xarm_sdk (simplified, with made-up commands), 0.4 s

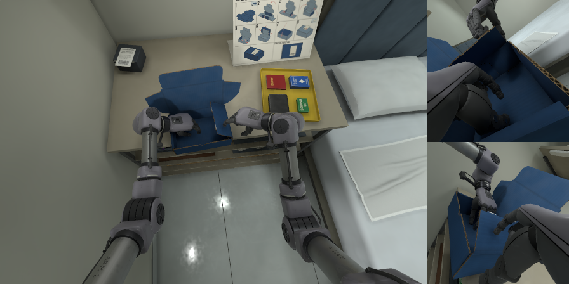R 522 -137 908, 18 34 -92, 51 77 38, 50, tips 15 -1 125, 24 84 126, 5 44 74, -11 40 66, -27 37 60. L 563 28 825, 5 -33 -94, -12 93 -33, 16, tips 15 -25 124, 22 -69 126, 5 -43 74, -11 -40 66, -27 -38 59. Base. Head -9 69. Camera 216 -9 1576, 36 -5 -93, -15 -99 0
right.set_servo_cartesian([521.7, -137.4, 907.8, 157.5, -2.1, 147.2])
right.set_gripper_position(439)
right.move_thumb(14.8, -1.0, 124.8)
right.move_index(23.8, 83.6, 125.8)
right.move_middle(5.0, 43.6, 74.2)
right.move_ring(-11.3, 40.1, 65.8)
right.move_little(-27.0, 37.5, 59.7)
left.set_servo_cartesian([563.1, 28.1, 825.0, -160.5, 0.1, -172.4])
left.set_gripper_position(140)
left.move_thumb(15.3, -25.0, 124.2)
left.move_index(22.4, -68.5, 125.6)
left.move_middle(5.0, -43.2, 73.8)
left.move_ring(-11.3, -40.0, 66.1)
left.move_little(-27.1, -38.0, 59.2)
base.move(0.0, 0.0, 0.0)
head.move(-8.6, 68.8)

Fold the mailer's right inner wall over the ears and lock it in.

right.set_servo_cartesian([535.0, -120.7, 893.4, 164.7, -0.6, 158.1])
right.set_gripper_position(364)
right.move_thumb(14.9, 4.4, 124.7)
right.move_index(22.5, 75.5, 125.8)
right.move_middle(5.0, 43.6, 74.3)
right.move_little(-27.0, 37.5, 59.8)
left.set_servo_cartesian([558.5, 28.8, 813.3, -160.1, 0.0, -172.7])
left.set_gripper_position(312)
left.move_thumb(10.2, -5.1, 124.2)
left.move_index(22.7, -69.1, 125.7)
left.move_middle(5.0, -43.4, 73.6)
left.move_ring(-11.5, -39.7, 65.6)
left.move_little(-27.2, -38.0, 59.3)
base.move(0.0, -0.1, 0.0)
head.move(-8.5, 68.8)
